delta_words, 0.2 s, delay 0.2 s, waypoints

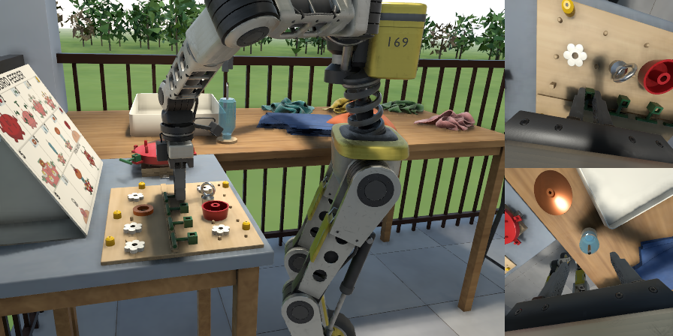R -75 116 1331, 0 100 0, 10 0 99, 76. L -145 338 814, 0 100 0, 28 0 -96, 15. Base. Camera 1163, 1 32 95, 100 -3 0

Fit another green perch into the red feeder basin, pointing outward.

R right 0 tipaway 0 L up 18 cw 1 close 15 B500500500
